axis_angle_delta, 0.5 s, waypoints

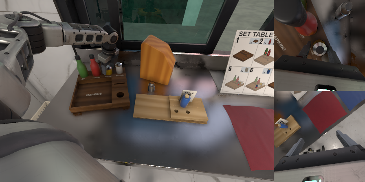R 365 -247 255, 43 0 -90, 0 -100 0, 110. L 491 479 58, -1 25 -97, 100 4 0, 55. Base. Head 32 47. Camera 107 43 476, 58 37 -73, 54 -84 0

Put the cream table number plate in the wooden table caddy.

left position: -0.3 -3.7 7.1; rotation: -0.08 0.11 -0.99 5.3
base: 0.0 0.0 0.0
head: -0.2 -0.1
